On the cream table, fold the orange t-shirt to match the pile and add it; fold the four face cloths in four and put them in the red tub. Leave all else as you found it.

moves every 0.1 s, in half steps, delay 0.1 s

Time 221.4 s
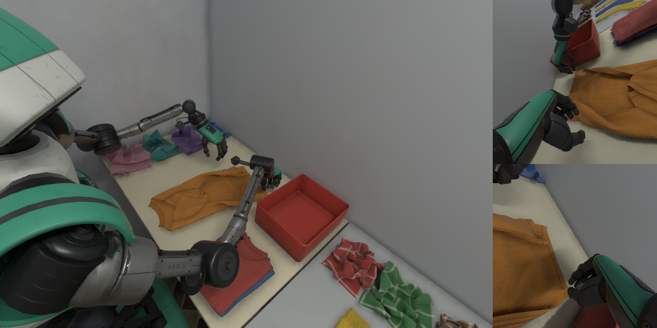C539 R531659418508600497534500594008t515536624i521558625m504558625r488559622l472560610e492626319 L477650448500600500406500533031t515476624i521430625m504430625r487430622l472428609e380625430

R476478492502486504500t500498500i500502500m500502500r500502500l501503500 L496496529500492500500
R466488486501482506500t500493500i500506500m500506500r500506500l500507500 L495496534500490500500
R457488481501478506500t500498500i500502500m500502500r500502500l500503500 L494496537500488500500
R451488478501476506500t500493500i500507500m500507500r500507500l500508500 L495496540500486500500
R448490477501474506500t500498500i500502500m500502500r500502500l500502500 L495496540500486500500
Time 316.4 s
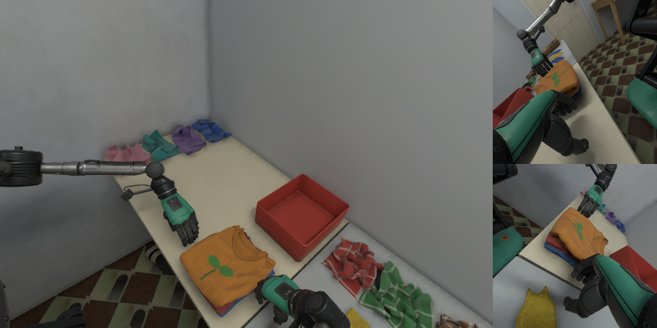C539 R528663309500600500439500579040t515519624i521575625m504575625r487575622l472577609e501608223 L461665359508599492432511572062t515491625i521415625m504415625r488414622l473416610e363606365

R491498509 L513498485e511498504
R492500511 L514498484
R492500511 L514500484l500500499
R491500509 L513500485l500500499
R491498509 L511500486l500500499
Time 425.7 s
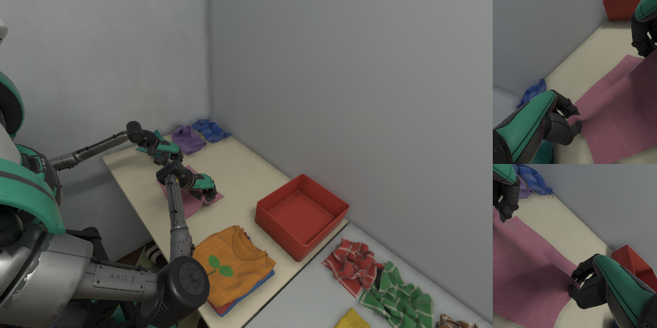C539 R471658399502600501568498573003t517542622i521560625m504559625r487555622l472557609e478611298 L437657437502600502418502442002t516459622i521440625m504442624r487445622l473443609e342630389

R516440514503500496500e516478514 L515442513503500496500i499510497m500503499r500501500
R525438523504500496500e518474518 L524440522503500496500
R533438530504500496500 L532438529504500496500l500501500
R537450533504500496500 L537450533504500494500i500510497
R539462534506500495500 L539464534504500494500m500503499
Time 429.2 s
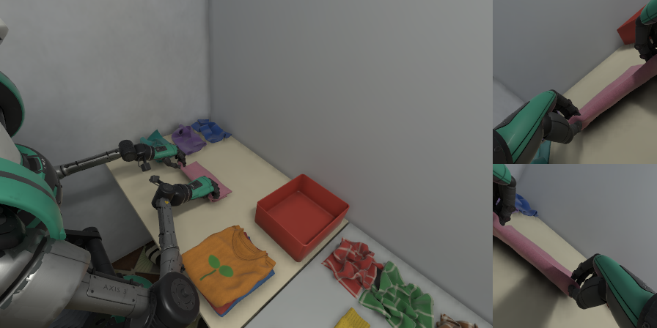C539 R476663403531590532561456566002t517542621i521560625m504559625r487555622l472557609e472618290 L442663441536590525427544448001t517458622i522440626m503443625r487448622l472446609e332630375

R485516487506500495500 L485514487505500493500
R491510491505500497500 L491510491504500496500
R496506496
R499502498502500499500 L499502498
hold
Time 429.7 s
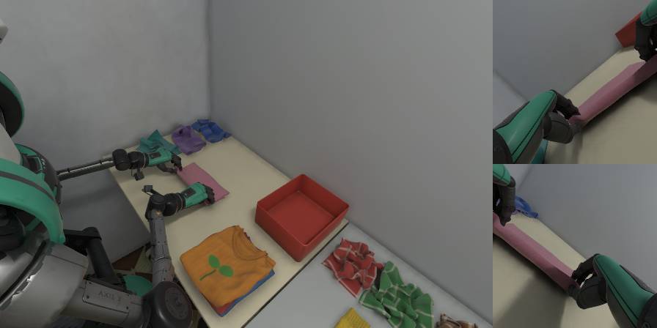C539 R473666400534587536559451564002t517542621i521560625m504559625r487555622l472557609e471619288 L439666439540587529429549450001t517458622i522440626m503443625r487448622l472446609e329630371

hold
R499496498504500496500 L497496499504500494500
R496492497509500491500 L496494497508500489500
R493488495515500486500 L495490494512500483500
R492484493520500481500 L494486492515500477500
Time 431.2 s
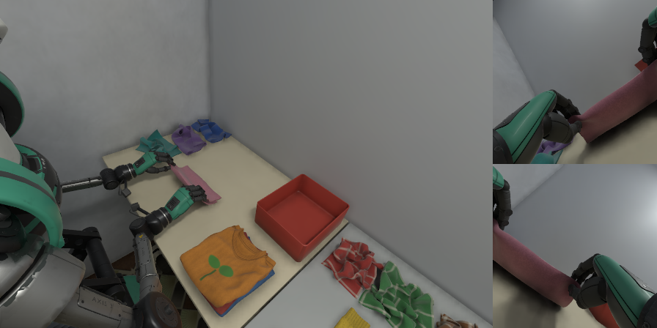C539 R468657396557553562536415540002t517543621i521560625m504559625r487555622l472557609e466623284 L434657435569553549457585469001t517458622i522440626m503443625r487448622l472446609e326628357

R498498496504500496500 L496496497504500496500
hold
R500500500
hold
L500500500
hold
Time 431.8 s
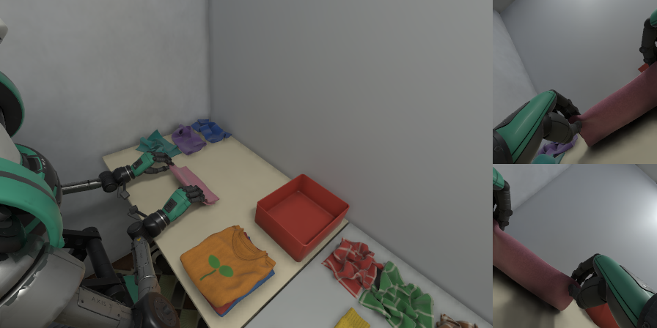C539 R468656396559550564533413537002t517543621i521561625m504559625r487555622l472557609e466623284 L434656434571550550459587471001t517458622i522440626m503443625r487448622l472446609e326628357

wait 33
R495506494497500504500 L495506494496500504500
R487514488493500508500 L487514488493500508500
R484518486491502509500 L483520484492502511500
R485516487493502508500 L484518486494502510500
R489510492496500504500 L491512491
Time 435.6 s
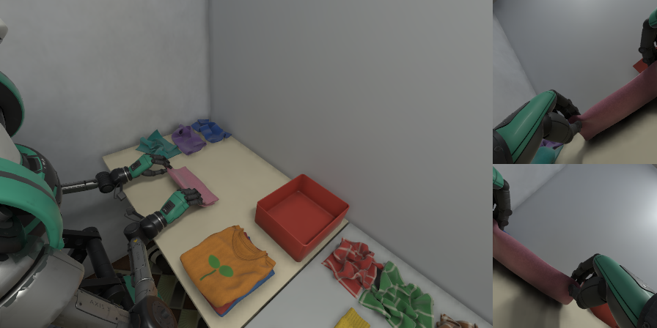C539 R465660393556556561538417541002t517543621i521560625m504559625r487555622l472557609e464624282 L431660432568557547454582467001t517458622i522440626m503443625r487448622l472446609e323626356

L496504497499500503500
R500502500498500501500
R500500500
hold
hold
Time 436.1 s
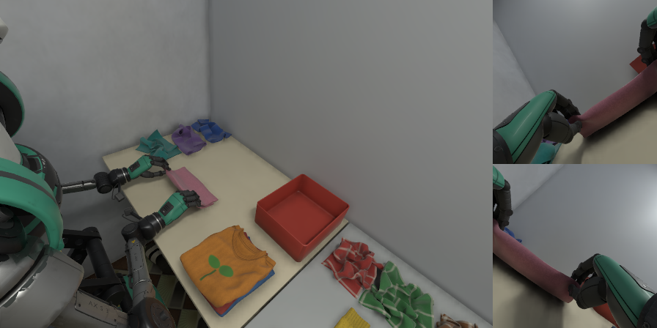C539 R464661393556558560539418542002t517543621i521560625m504559625r487555622l472557609e464624282 L431661431567558547453582467001t517458622i522440626m503443625r487448622l472446609e322626355

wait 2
R499500498 L499498498
R496498497 L496498496498500501500t500492497i499510497m501503499r500499500l500499500
R495498494 L495498494t499502500i499504498m501499500r500495500l500494500
R492498493499500503500t500504499i500493498m500497499r500501500l500501500 L493498495t498508502i499500499m500497500r500492500l499492500
R492498493t499495502i500499500m500501500r500505500l500505500 L493496495498500501500t498508502m500496500l500493500
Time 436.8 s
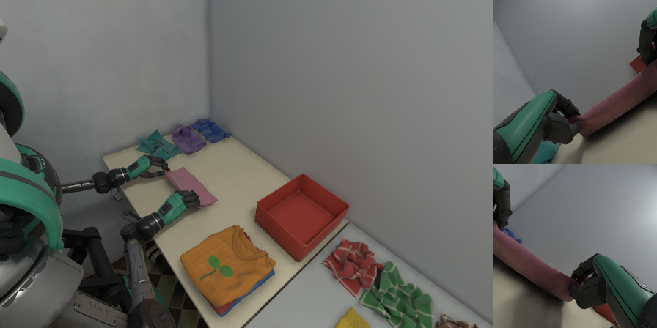C539 R463660392555558560540419543002t517543621i521561625m504559625r487556622l472557609e464624281 L430661430567558547452581466005t516462623i521441625m504442625r487443622l472441609e321625355

R492496493499500503500t498487503i500503500m500504500r500509500l500508500 L492496493499500503500t499510502i500495500m500494501r500493500l500493500
R491496491496500502500i500502500m500503500r500506500 L491496491499500503500t499505500i500497500m500497500r500497500l501497500
R491496491496500502500t499485502i500507500m500507500r500508500l500508500 L491496491497498504500t500506500i500494500m500495500r500494500l500494500
R491496491497500504500t500496501i500502500m500502500r500502500l500503500 L491494491497498504500t500501500i500499500m500499500r500498500l500498500
R491494491496500504500t500494500i500507500m500506500r500507500l500506500 L491494491496500504500t500505500i500494500m500494500r500494500l500494500
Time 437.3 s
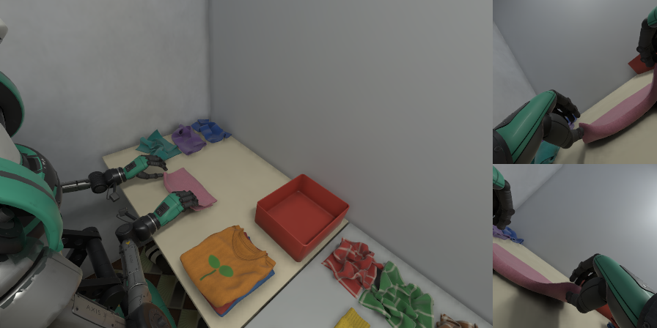C539 R461660390554561559541420544024t515526625i521566625m504566625r487566622l472568609e464624279 L427660428565561546451579464021t515471625i521435625m504436625r487435622l472433609e319623352

R491492491492498506500t500500499i500502500m500502500r500502500l500502500 L489492492495500507500t500502500i500498500m500498500r500498500l500498500
R491486491489498510500t500494500i500507500m500507500r500507500l500507500 L489486492491500513500t500506500i500493500m500493500r500493500l500493500
R491482491485496514500t500498500i500501500m500502500r500501500l500502500e518488487 L487482493488500517500t500502500i500499500m500498500r500498500l500498500
R495478494481494516500t500493500i500506500m500506500r500506500l500507500 L490478498486500521500t500505500i500496500m500495500r500495500l500495500
R499474498479492517500t500498500i500502500m500502500r500502500l500502500 L493476504484500521500
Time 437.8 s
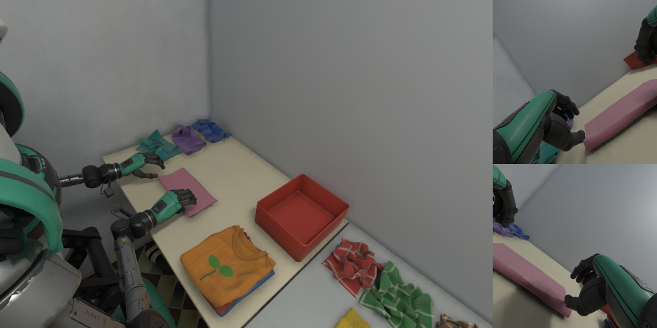C539 R459657388546572553547430554034t515522624i521571625m504571625r487571622l472574609e467622276 L424657426557572540442570458031t515476625i521430625m504430625r487429622l472427609e314620352

R506470504479488517500t500493500i500507500m500507500r500507500l500507500 L495470512484500521500
R509466509478484518500t500498500i500502500m500502500r500502500l500501500 L494464519485498523500
R513462513478478518500t500493500i500507500m500507500r500507500l500506500 L493460526483498524500
R513460518477476516500t500498500i500501500m500501500r500502500l500501500 L492460529483496524500
R515460517479476515500t500494500i500506500m500505500r500506500l500505500 L493462530484496521500
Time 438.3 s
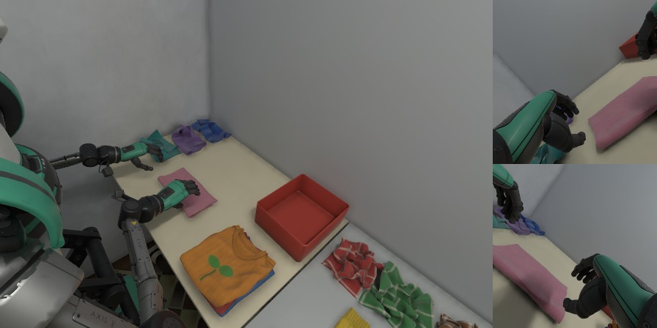C539 R460649389527586542546450573049t515515624i521579625m504579625r487579622l472581609e476615275 L422649431540587529430550449036t514479625i521428625m504427625r487427622l472425609e312620363

R512464516479478512500t500498500i500502500m500501500r500502500l500502500 L494466528487496518500
R511472513485482510500t500496500i500504500m500504500r500504500l500504500 L493472521489498514500
R507480510489488505500 L494480514492500511500
R502490504495494503500
L499496503
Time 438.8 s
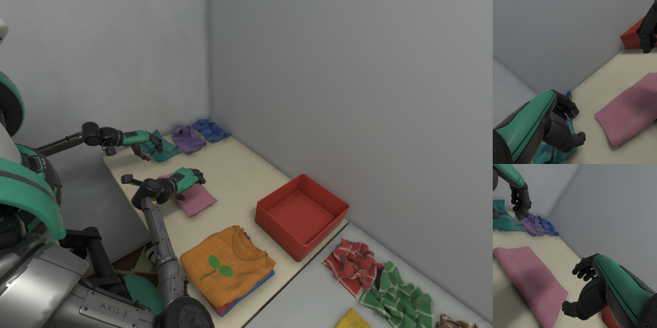C539 R462643392516593534539462584056t515511624i521583625m504583625r487583622l472585609e483608278 L420643436530593522426537444036t514479625i521428625m504427625r487427622l472425609e313621374

hold
hold
R499500503498498501500 L500500500500498500500
R497502508496494502500t500499500i500501500m500501500r500501500l500501500 L499498503
R496504513496488502500 L498496505
R493508517495482503500t500498500i500502500m500502500r500501500l501502500e515482513 L496494506499498503500
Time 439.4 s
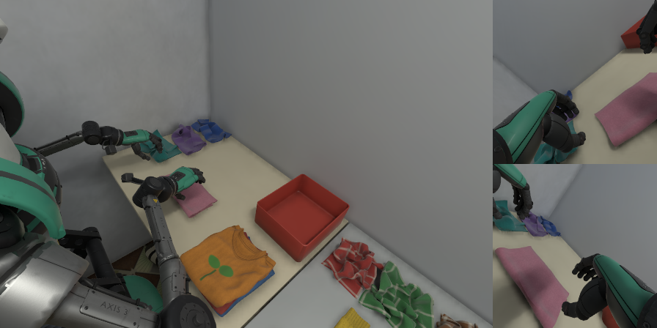C539 R461643393514593533537464586057t515511624i521583625m504583625r487584622l472586609e483607279 L420643436530593522427537443036t514479625i521428625m504427625r487427622l472425609e313621373

R491510522493476504500 L495494507
R489510528491472504500t500498500i500502500m500502500r500502500l500501500 L496492509499496503500
R487512531490468503500 L494492510497496504500
R486514534489464501500t500498500i500502500m500502500r500502500l500501500 L492490511497496504500
R487514536487462502500 L491488513497496504500
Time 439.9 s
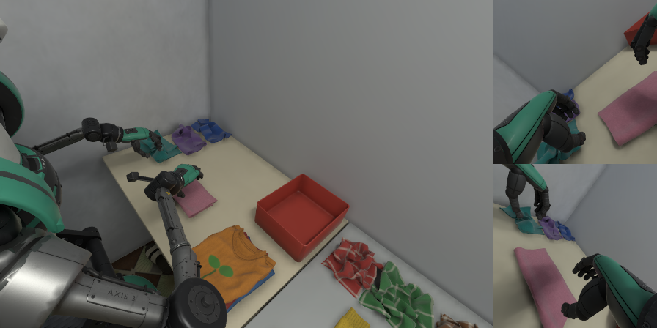C539 R458646399505596528516471594062t515508624i521585625m504585625r487586622l472588609e488601286 L418641438527594522427534441036t514479625i521428625m504427625r487427622l472425609e314621375

R485516537487462502500t500498500i500502500m500502500r500502500l500502500 L493488513497496504500
R485516537487460502500i500501500 L493488513497496504500
R485518537487460500500i500501500 L491490513497496504500
R487518536488462499500l500501500 L492488515497498504500
R487520533489464496500 L492490515497498504500
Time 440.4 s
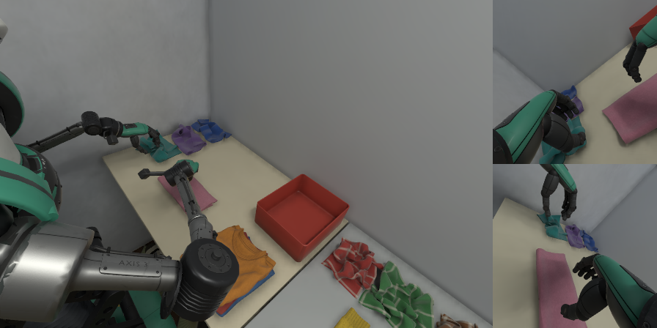C539 R454651408496598517483483597066t514506624i521587625m504587625r487588622l472589609e491591301 L416639441523595520428531437036t514479625i521428625m504427625r487427622l472425609e314621379

R487520529491468496500 L491490513497498504500
R490520525492470497500 L491490513497498504500
R490522521492472497500 L491490513497500504500
R491526518492472497500 L492492515496500504500
R491532518494472496500 L492492515496500504500
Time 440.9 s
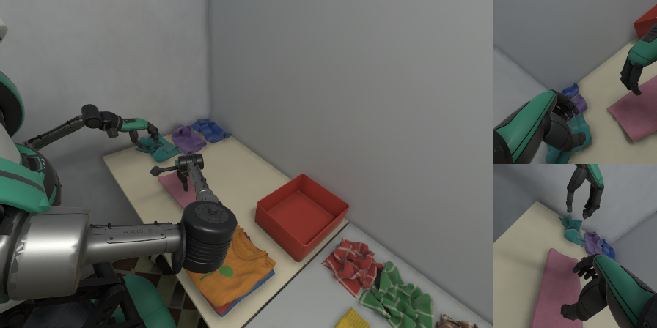C539 R451657414496600508457491590066t514506624i521587625m504587625r487588622l472590609e488587314 L414636445520596518428527436036t514479625i521428625m504427625r487427622l472425609e315620383

R491536518494472496500 L491490518496500504500
R492534515495472494500 L491490518496500504500
R493532513496476496500 L492492515497500504500
R496524509496482497500 L493494513497500504500
R496518504497488499500 L496496509
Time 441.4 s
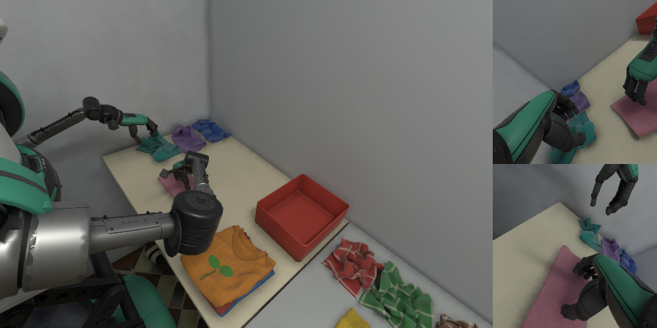C539 R449665418497600502437497578066t514506624i521587625m504587625r487588622l472590609e481593322 L412635449517598515427522435036t514479625i521428625m504427625r487427622l472425609e315619388

R499508503499494498500
hold
R500498500
hold
hold
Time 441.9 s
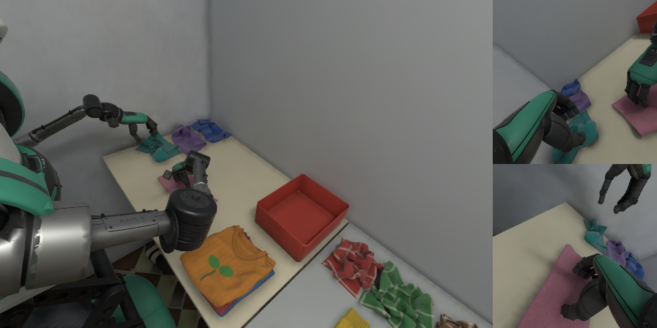C539 R449667418498600501434498575066t514506624i521587625m504587625r487588622l472590609e479593323 L411634450516598514427521435036t514479625i521428625m504427625r487427622l472425609e315619389

R500502500
R500504500
R500508500
R500508500
R500508500
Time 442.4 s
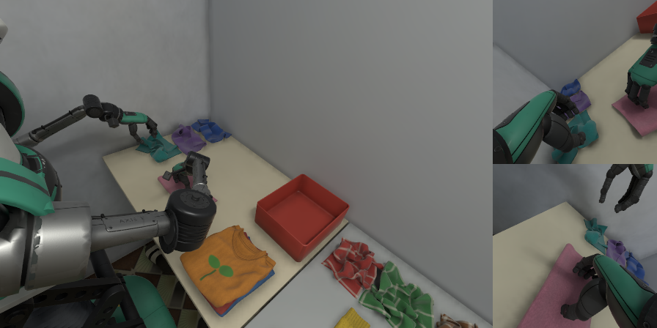C539 R449668418498600501434498575066t515506624i521587625m504587625r487588622l472590609e479594323 L411634449516598514427521435036t514479625i521428625m504427625r487427622l472425609e315619389

R500508500
R500508500t501499500
R500508500m500501500
Ri500501500
hold
hold
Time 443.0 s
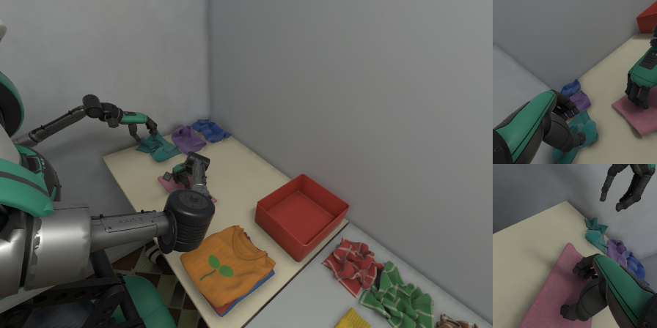C539 R449669419498600501434498575067t515506624i521587625m504587625r487588622l472590609e478594324 L411634449516598514427521435036t514479625i521428625m504427625r487427622l472425609e315619389

Rt500504500i500498500m500499500r500495500l500495500
Rt500512500i500494500m500497500r500494500l500494500
Rt501520499i500490500m500495500l500495500
R499506498500500500500t501521498i500489499m500494499r500497500l500497500
Rt501517497i500490499m500493499r500495500l500495500
R499508498t500508499i500493499m500493500r500492500l500492500
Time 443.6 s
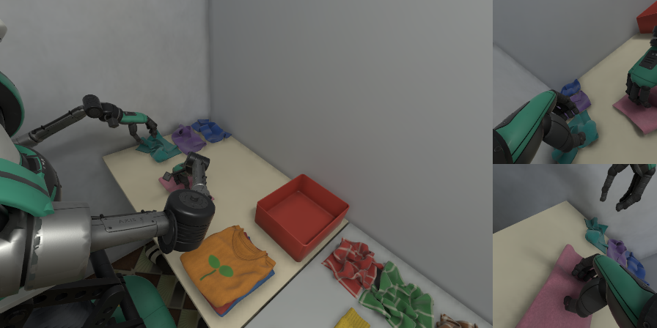C539 R449669419498600501434498575038t516525623i521577625m504581624r487581622l472582609e479594324 L411634449516598514427521435036t514479625i521428625m504427625r487427622l472425609e315619389

Rt500501500i500496500l500495500
Rt500494502i500501501m500500501r500499500l500501500
Rt499487502i500506501m500504501r500505500l500505500 L500500500
R501506497t499486502i500507501m500505501r500507499l500506500
Rt499485501i500507500
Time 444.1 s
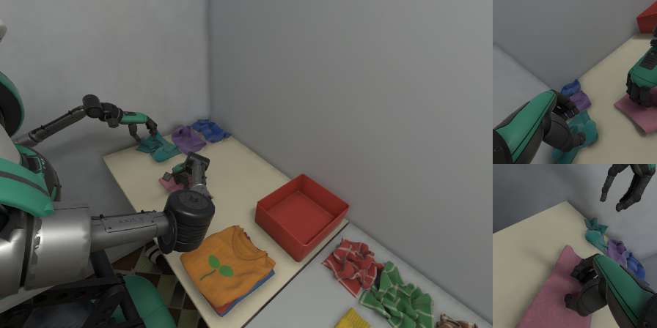C539 R449669419498600502434497575044t515520624i521578626m504580625r487580622l472582609e478594324 L411634449516598514427521435036t514479625i521428625m504427625r487427622l472425609e315619389

Rt500488500i500505500m500503500
Rt500490500i500504500
Rt501492500i500503500m500502500
Rt501503500i500499500m500499500r500495500l500496500
Rt501514499i500494500m500497500r500494500l500495500
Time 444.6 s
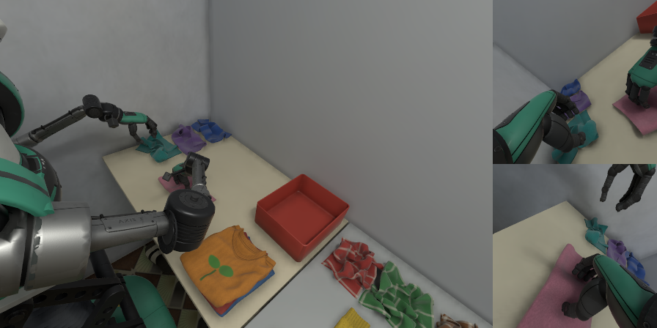C539 R449669419498600502434498575057t515510624i521582625m504582625r487581621l472583609e478594324 L411634449516598514427521435036t514479625i521428625m504427625r487427622l472425609e315619389

Rt502522497i500490499m500495499
Rt502523497i500489499m500494500
Rt501517497i500490499m500494500r500496500l500497500
Rt500506499m500495500r500495500l500495500
R501508497t500500501i500496500
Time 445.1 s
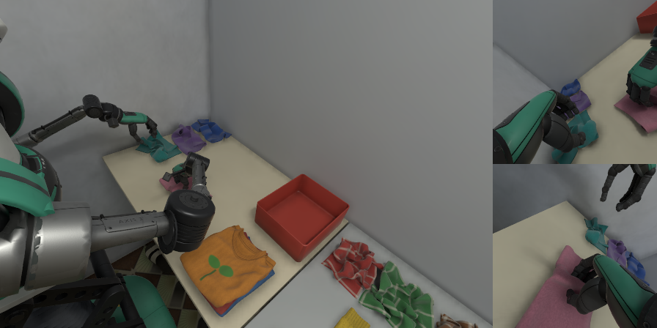C539 R449669419498600502434497575022t516535621i521571625m504574624r487574621l472576609e478594323 L411634449516598514427521435036t514479625i521428625m504427625r487427622l472425609e315619389

Rt499492502i500501500m500499500r500500501l500499500
Rt499486503i500504501m500502501r500503500l500503500
Rt499485503i500505501
Rt499486502i500505501r500503500
Rt500488501i500505500m500502501
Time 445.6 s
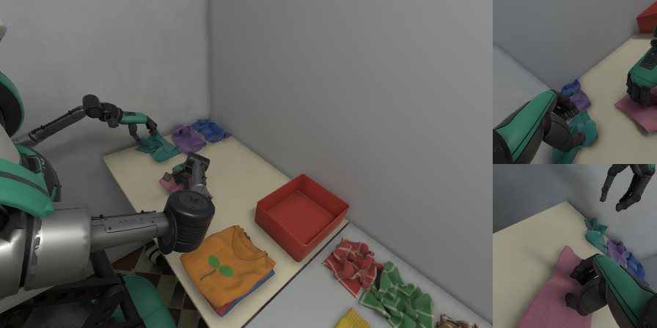C539 R449669419498600502434497575035t515524624i521573625m504574625r487575621l472577609e478594323 L411634449516598514427521435036t514479625i521428625m504427625r487427622l472425609e315619389

Rt500489501i500504500
Rt500490501
R501508497t500501500i500499500m500499500r500495500l501496500
Rt501511499i500495500m500498500r500494500l501495500
Rt501519497i500491499m500496499
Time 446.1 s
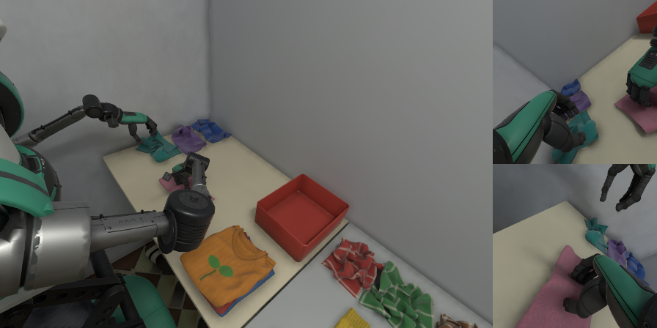C539 R449669419498600502434498575040t515519624i521574625m504574625r487572622l473574609e478594324 L411634449516598514427521435036t514479625i521428625m504427625r487427622l472425609e315619389

Rt502521496i500490499m500495499l500498500
Rt501517496i500491498m500494499r500497500l500497500
Rt501508498m500495500r500496500l500496500
Ri500495499m500496500r500495500l500495500
Rt500501500i500496500r500496500l500496500
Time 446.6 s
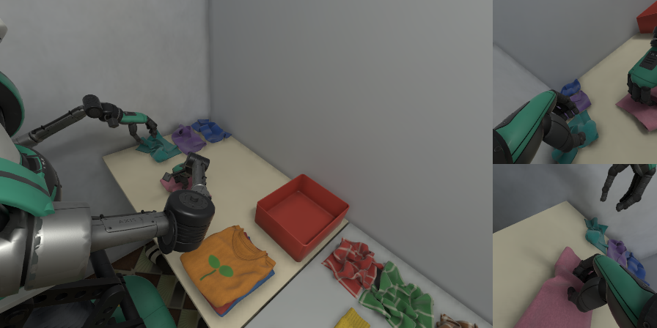C539 R449669419498600502434497575014t516538621i521566624m504568624r487567622l473569609e478594323 L411634449516598514427521435036t514479625i521428625m504427625r487427622l472425609e315619389

R501508497t500498501i500498500r500497500l500497500
Rt499496501i500499500l500498500
Rt499495502m500499501r500498500l500498500
Rt499495502i500500501m500500501
Rt500500501i500498500m500499500
R503510496r500498500l500499500
Rt500506499i500495499m500497500
